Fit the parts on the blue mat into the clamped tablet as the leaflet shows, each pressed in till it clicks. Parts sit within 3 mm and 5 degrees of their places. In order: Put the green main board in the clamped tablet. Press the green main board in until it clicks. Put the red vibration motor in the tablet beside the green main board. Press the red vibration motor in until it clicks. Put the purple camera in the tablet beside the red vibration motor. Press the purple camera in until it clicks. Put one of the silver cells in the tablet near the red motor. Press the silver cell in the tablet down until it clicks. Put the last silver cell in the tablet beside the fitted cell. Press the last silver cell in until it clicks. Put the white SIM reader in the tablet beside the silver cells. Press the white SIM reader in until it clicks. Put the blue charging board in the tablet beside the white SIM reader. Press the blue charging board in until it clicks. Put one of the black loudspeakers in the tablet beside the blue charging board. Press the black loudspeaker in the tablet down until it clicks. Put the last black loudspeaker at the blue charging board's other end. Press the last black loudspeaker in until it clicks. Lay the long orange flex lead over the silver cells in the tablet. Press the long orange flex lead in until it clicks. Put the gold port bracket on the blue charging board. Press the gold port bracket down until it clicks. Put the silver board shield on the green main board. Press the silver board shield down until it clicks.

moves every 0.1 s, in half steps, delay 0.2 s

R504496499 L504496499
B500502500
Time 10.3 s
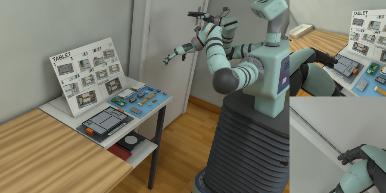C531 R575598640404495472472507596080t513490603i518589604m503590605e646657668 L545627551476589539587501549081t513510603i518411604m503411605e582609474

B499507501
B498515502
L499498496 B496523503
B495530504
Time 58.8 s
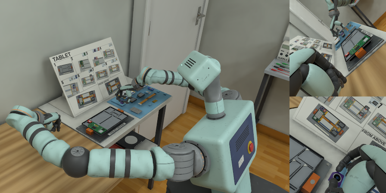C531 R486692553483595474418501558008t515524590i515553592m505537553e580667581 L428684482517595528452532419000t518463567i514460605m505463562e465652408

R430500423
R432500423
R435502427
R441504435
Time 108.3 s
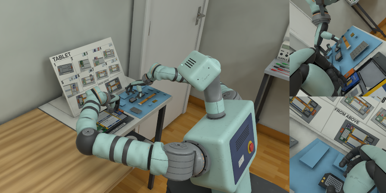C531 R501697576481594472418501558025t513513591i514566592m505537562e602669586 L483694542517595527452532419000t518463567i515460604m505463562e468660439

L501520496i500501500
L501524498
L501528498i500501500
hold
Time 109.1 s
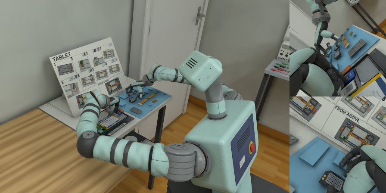C531 R502697576481594473418500558025t513513591i514566592m505537562e602669586 L483696541517594529452534419000t518463567i514459605m505463562e468662439

L496454486
L500466487
L500486494
hold
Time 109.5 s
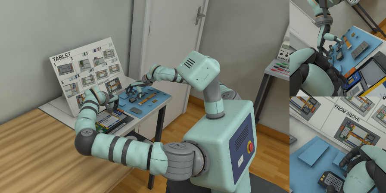C531 R501697577481594473418501558025t513513591i514566592m505537562e602669586 L482691541517595528452532419000t518463567i515460604m505463562e467659438

L501498498
hold
hold
R501496496 L501496496
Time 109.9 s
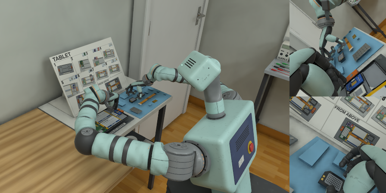C531 R501697577481594473418501558025t513513591i514566592m505537562e602669586 L482690540517595528452532419000t518463567i515460604m505463562e467658438

R499498496
L501498496
L501498496
hold
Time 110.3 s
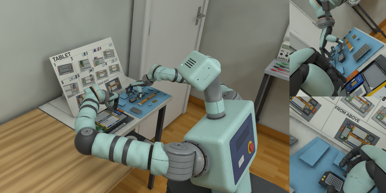C531 R501697576481594473418501558025t513513591i514566592m505537562e602669586 L482690540517595528452532419000t518463567i515460604m505463562e467658437

hold
R503506499t500503500i500498500
R501516498503500499500i500497499m500500499
R501516498t500501500i500498500m500500501
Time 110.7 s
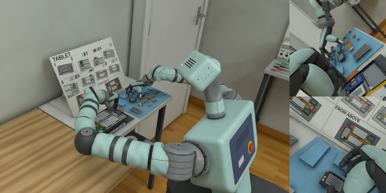C531 R501697576481594473418500558025t513513591i514566592m505537562e602669586 L482690540517595528452532419000t518463567i515460604m505463562e467658437

R501512498i500499500m500500501
Rt500502499i500497499m500500499
Rt500502500i500498500m500500499
Rt500501500i500498500
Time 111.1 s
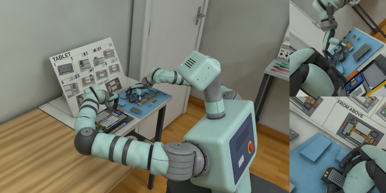C531 R501701577482595474418501558022t513515591i514563591m505537563e602671585 L482690540517595528452532419000t518463567i515460604m505463562e467658437

Ri500500501m500500501
Rt500502500i500498500
Rt501504500i501495500
Rt501504500
Rt501504500i501495500
Rt500499500i500499500
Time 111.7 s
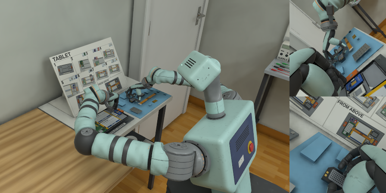C531 R501701577482595474418500558017t513518590i514560591m505537563e602671585 L482690540517595528452532419000t518463567i515460604m505463562e467658437

Rt500501499i500498499m500500499
Rt500503498i500496498m500500497
hold
Rt500505499i501495499m500500497
Rt500504499m500500497
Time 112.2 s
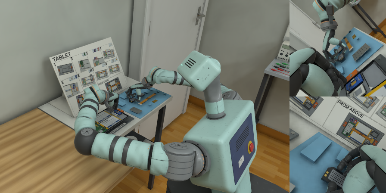C531 R501701576482595474418500558015t514519590i514557591m505537561e602671585 L482690540517595528452532419000t518463567i515460604m505463562e467658437

Ri501494498
Rm500500497
hold
hold
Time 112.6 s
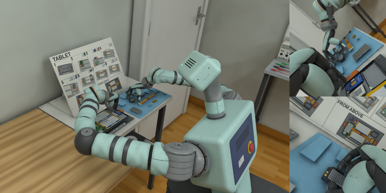C531 R501701577482595474418500558015t514520591i514557592m505537557e602671585 L482690540517595528452532419000t518463567i515460604m505463562e467658437

Rm500500498
R501492496 L489494488
R499480496 L469490471
R492468487m500501498 L453486455
R480464472 L443484444
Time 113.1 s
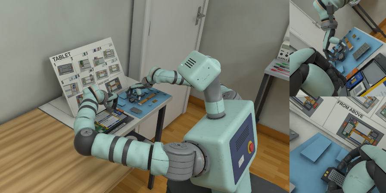C531 R501700576482595474418501558015t514519591i514557592m505537554e602671585 L480689538517595527452532419000t518463567i515460604m505463562e467658436

R465468457 L437484440
R453474445 L435484441
R444480433 L438484444
R439488428 L442484445
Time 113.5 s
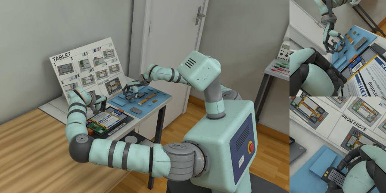C531 R495694570482595474418501558015t514519591i514557592m505538553e595669585 L467686526517595528452532419000t518463567i515460604m505463562e465657427

R443494429 L450486452
R449498435 L464488463
R457504446 L478490478
R465508457 L492494491
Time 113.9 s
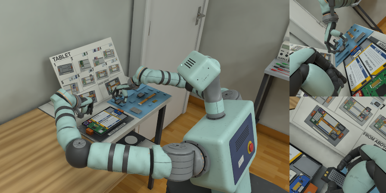C531 R482692554482595474418501558015t514519591i514557592m505538553e579669580 L454684515517595528452533419000t518463567i515460604m505463562e464655420

R474512469
R485514481
R495510488
R499504496
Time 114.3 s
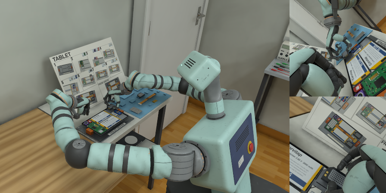C531 R474695546482595474418501558015t514519591i514557592m505538553e569670574 L452683514517595528452532419000t518463567i515460604m505463562e464654419

hold
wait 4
R504496501 L504498501
R503496503
hold
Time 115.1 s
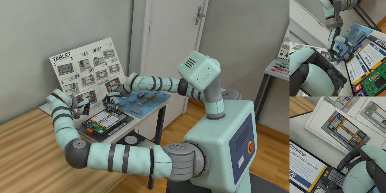C531 R474696545482595474418500558015t514519591i514557592m505538553e568671573 L452683514517595528452532419000t518463567i515460604m505463562e464654419

hold
hold
R503500499
R503504499497498501500
R503504499496496501500
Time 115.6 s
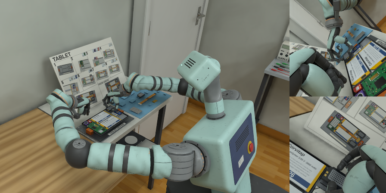C531 R474696545482595474418500558015t514519591i514557592m505538553e568671574 L452683514517595528452532419000t518463567i515460604m505463562e464654419

R504504501
hold
hold
R503496499i501496499
